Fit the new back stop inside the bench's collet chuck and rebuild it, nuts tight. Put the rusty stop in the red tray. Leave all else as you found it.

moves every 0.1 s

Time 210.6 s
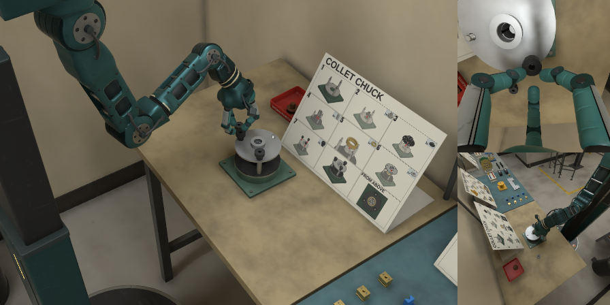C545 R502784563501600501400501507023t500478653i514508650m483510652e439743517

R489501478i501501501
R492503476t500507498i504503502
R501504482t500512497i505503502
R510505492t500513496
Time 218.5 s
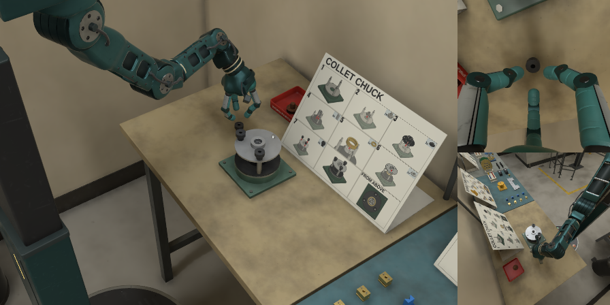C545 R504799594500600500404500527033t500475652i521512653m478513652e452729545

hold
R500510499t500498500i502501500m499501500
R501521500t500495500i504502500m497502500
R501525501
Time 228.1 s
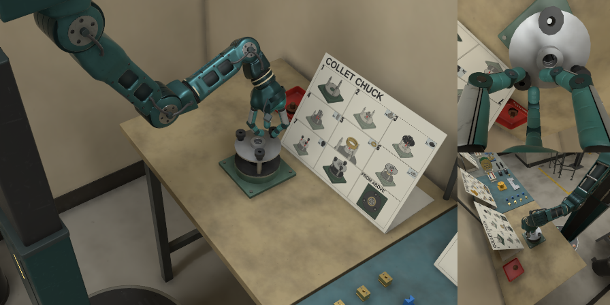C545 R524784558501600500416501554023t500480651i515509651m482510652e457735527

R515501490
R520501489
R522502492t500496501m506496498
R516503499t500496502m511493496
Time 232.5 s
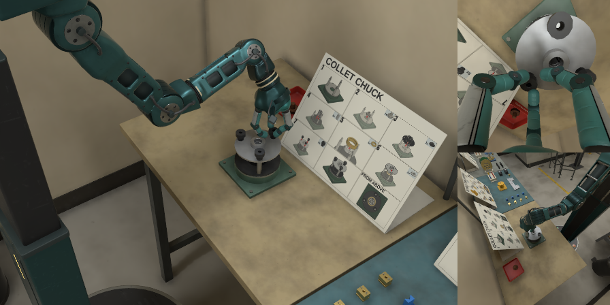C545 R527783557500600501415500553026t500484650i516510652m475514654e459734527

R517504500t500497501m509495498
R508504509m511494497
R502502516m510494497
R500499519
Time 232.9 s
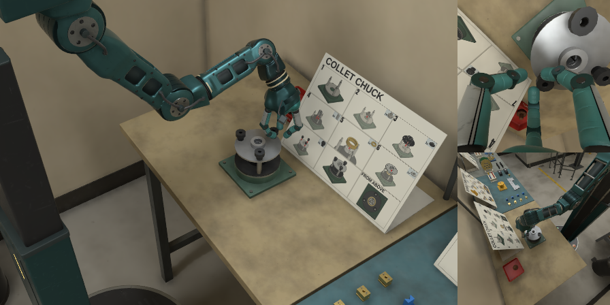C545 R532784558499600500416500554024t500481651i519511653m484509651e464731530

R497499524i496498499m502499499
R495500526i492495497m498501500
R492501517i486492496m496502501
R488501503i484491494
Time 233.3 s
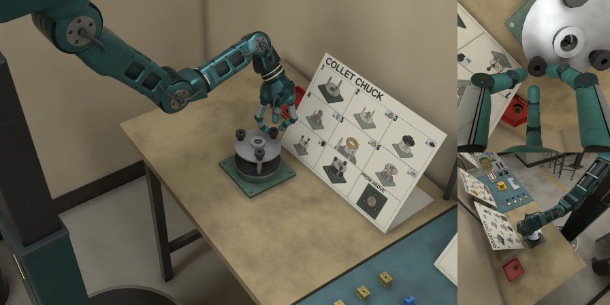C545 R529784564500600500416500554027t500481651i524514655m485509651e463729533

R486500494i487493495
R484499490i492496497
R481501485i501501501
R480503481i505503502
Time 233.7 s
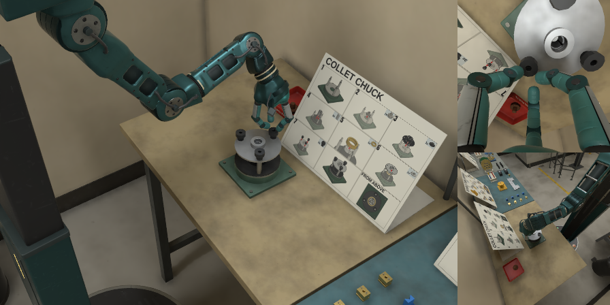C545 R526783564502600501416501554021t500475653i510506649m483510651e458733530

R490505483t500509497
R502506488t500510497
R508505495t500507498i502501501
Rt500501500
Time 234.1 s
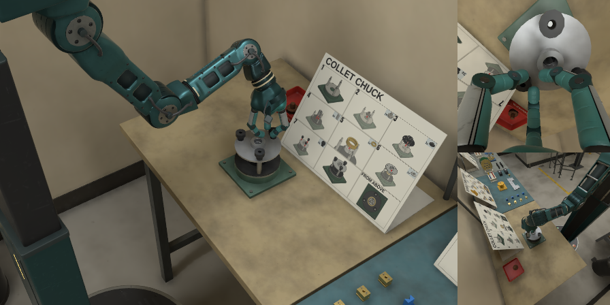C545 R524784557501600500416500554020t500483650i515509651m483510651e457735527

hold
Rt500498501
R504501499t500498501m500500501
R509501496t500497501
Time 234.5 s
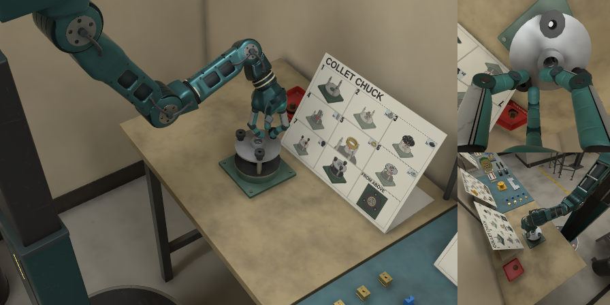C545 R524784557500600500416500554020t500483650i516509652m483510651e457735527

R514501492t500496502m500500501
R520501490
R522502492t500499500m505497499
R517504500m510494497
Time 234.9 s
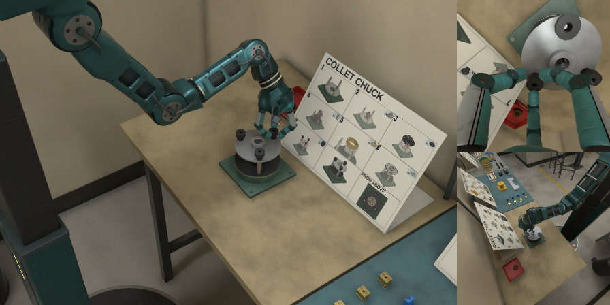C545 R529783556500600501416500554029t500480652i516509652m474515654e461733527

R508504509m512493497
R502502516m511494496
R500499519
R498499524
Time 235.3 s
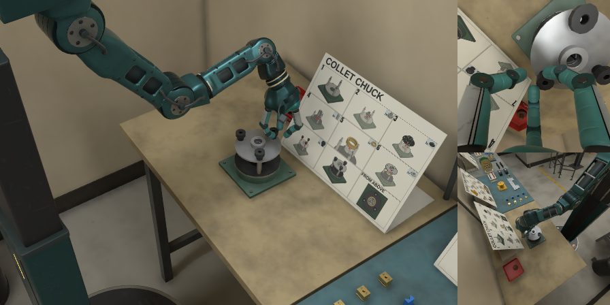C545 R532784559499600499416500554025t500480651i522513654m486508651e464730531

R495500526i492495497m499501500
R491501517i487492495m497502501
R488501503i484491494m496502501
R486500493i488493495m497502501
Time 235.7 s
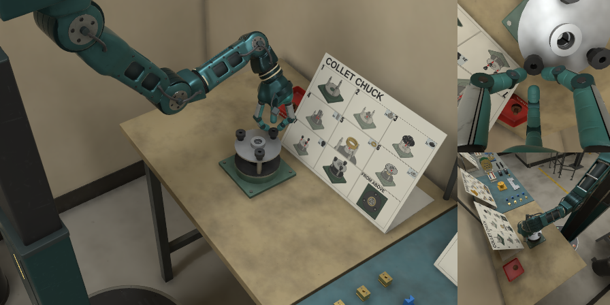C545 R528785565500600500416500554023t500480651i518511653m485509651e462731532

R484499490t500501500i496498499
R481501485i502501502
R480503482t500506498i504503502
R491506484t500509497
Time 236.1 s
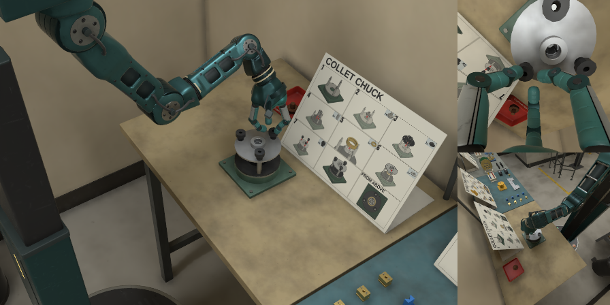C545 R524783561502600501416501554024t500474653i513507651m483510651e457735528

R504506488t500510497
R513505490t500507498
R516501491
R520501490
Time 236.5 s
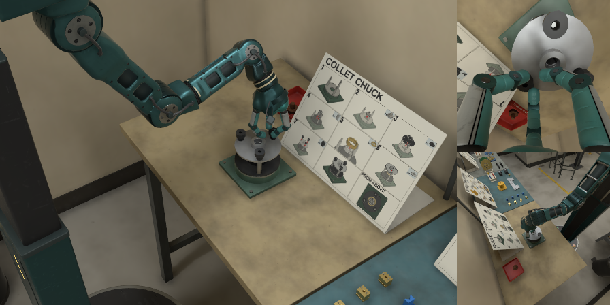C545 R525784557500600501416500554023t500485650i515509652m478513653e458734527

R522502491t500497501m505497499
R516504499t500496501m509495498
R508505509t500496501m511494497
R503503517t500498501m510494498
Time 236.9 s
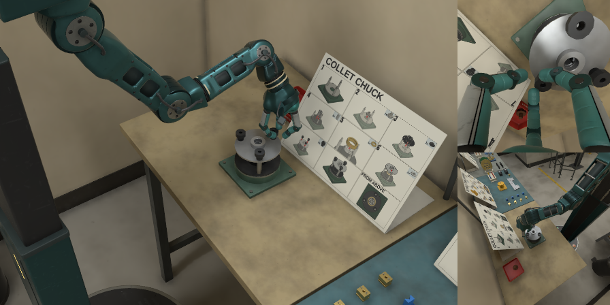C545 R532784557500600501416499554023t500481651i516509652m481511652e463732529

R501501519m507496498
R497501524m503498500
R493502528m498501501
R487502524i492495498m496502501
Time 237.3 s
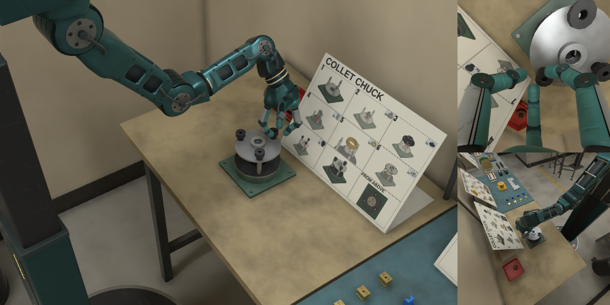C545 R532784559500600498416501554025t500480652i523513654m487508651e464729533

R483505512i489493497
R484506501i489494497
R485502492i497499499
R482502485t500504499i501501501
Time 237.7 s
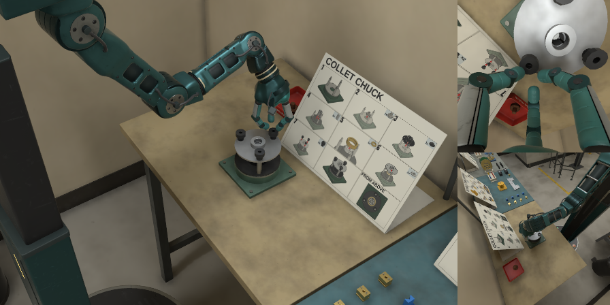C545 R527784565501600500416501554022t500476653i513508651m483510652e459732531

R480503480t500506498i503502501
R484501475t500508497
R488499472t500510496
R492496474t500512496
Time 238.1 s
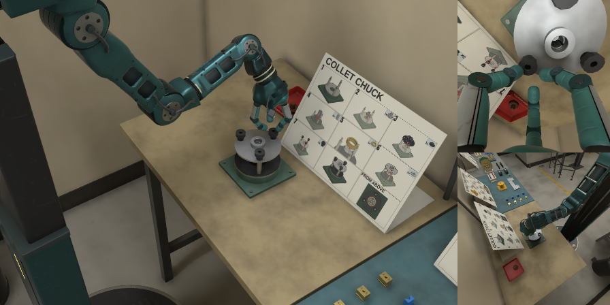C545 R526784564503600504414501551026t500474654i516509652m483510652e457735528

R496493478t500512495
R505495496t500509496
R512502507499500501500t500500499i502501500m499501500
R511510510499492501500t500494503i503502501
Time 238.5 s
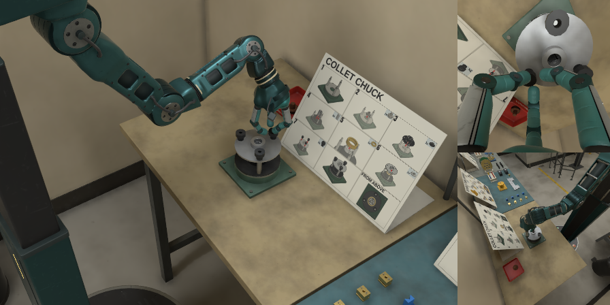C545 R526782558500600501415500553019t500486649i516509652m483510652e460733529

R506511507499484500500t500493504m498501501
R500508501500480499500i502501500
R497504498501482499500t500497501
R498502497501489500500
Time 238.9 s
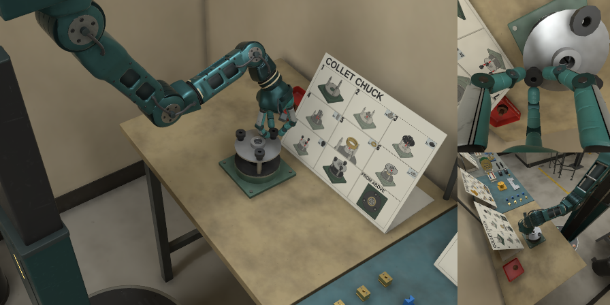C545 R528786560500600500406500534028t500478653i520511653m481511652e458735527

hold
R501501501
Rt500501500
Rt500504500i498499500m503498500
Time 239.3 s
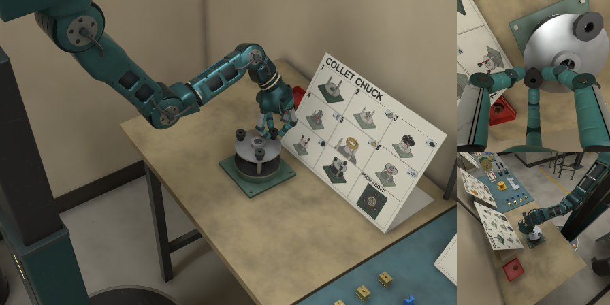C545 R528786560500600500404500528028t500477653i519511652m481511653e458735526

Rt500505500i496498500m504497500
Rt500501500i501500500m505497500
Rt500500499m502499500
Rt500513494i487492493m514492492
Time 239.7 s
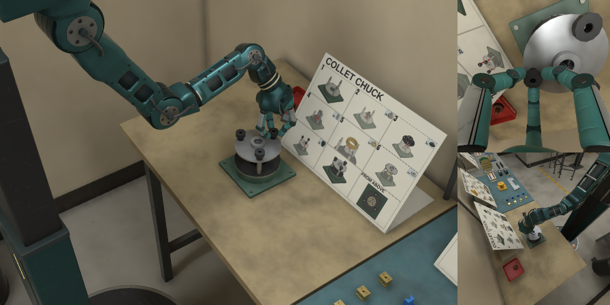C545 R528786560500600501404500528026t500478653i519511652m483510653e458735526

Rt500522490i476486487m523487485
R500500499500502500500t500515494i484491493m516491491
R500500500500513500500t500517492i482490490m518489489
R500500500500523500500t500520490i479488487m522487486
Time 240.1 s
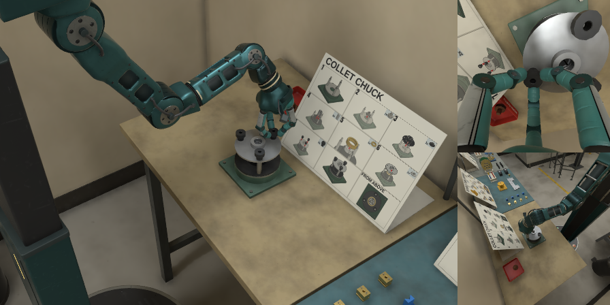C545 R528786560500600501406500535021t500480653i516509652m485509652e458734527

R500500500500528500500t500521489i478487486m523486484
R500500499500530500500t500524488i476486484m526485482
R500499499500530500500t500527485i474485482m528483479
R500500499500494500500t500528484i473484480m529482478
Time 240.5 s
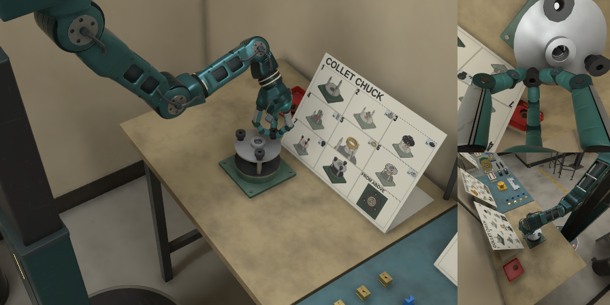C545 R528786560500600501427500569020t500480653i515509651m485508652e462731531

R500500499i473484481m529482478
Ri473484481m528483479
Rm528482478
Ri474484481m528482478
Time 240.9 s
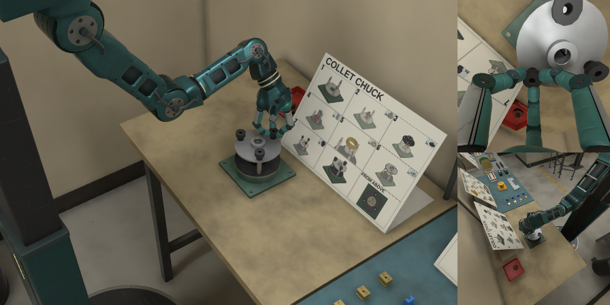C545 R527786560500600501418500557019t500480653i515508651m486508651e460732530

Rt500520490i481488488m521487486
Rt500506498i494496497m506496497
Rt500499500i501500500m499500500
Rt500499500
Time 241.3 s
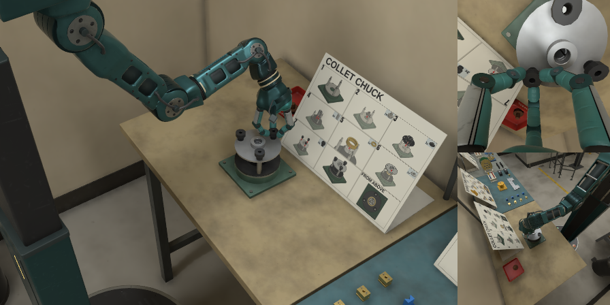C545 R527786560500600501418500557022t500478653i516509651m485509652e460732530

Rt500499500i501501500m499501500
Rt500498500i502501500m499501500
Rt500496499i503502499m497502499
hold
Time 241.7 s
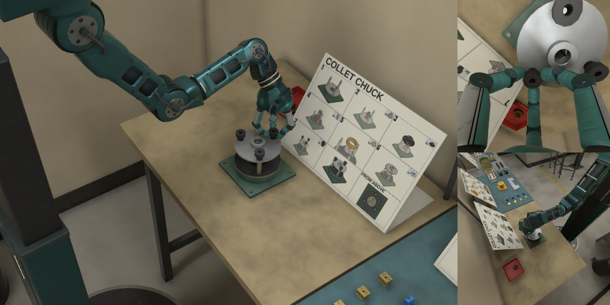C545 R528786560500600501418500557027t500475653i518510651m482510652e460732530

Rt500499500i501501500
Ri501501501m498501500
Rt500501500i502501501m498501501
Ri502501501m498501501
R500497500
R500490500
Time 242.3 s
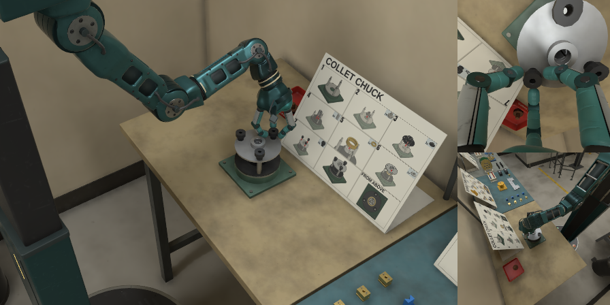C545 R528786560500600501417500557033t500475653i521512652m479512652e461732530

R500483500
R500479500
R500481500
R500489500
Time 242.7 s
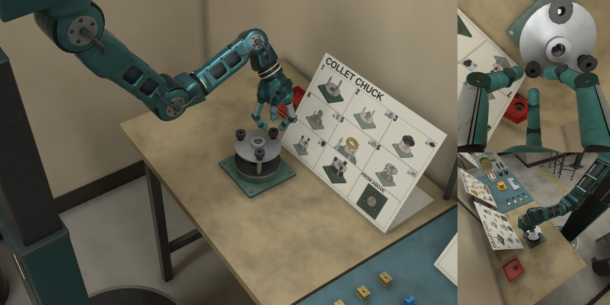C545 R528778560500600501417500556033t500475653i521512652m479512652e461732530

hold
hold
R498499499i501501501m499501500
R490497494t500494500i506504501m494503500
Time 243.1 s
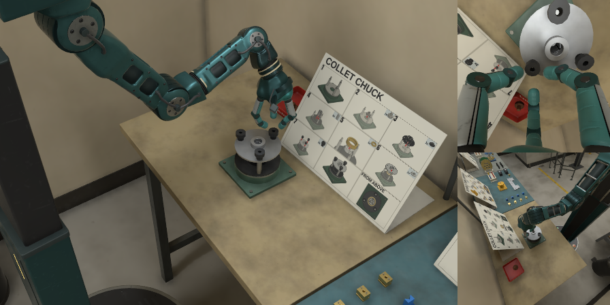C545 R527777560500600501417500556033t500475653i521512652m478512652e461732530

R479495488t500488500i511506500m489506500
R466493481500499500500t500484500i514508500m486508500
R457490476t500483500i516509500m484509500
R453489473t500483500i516509500m484509500
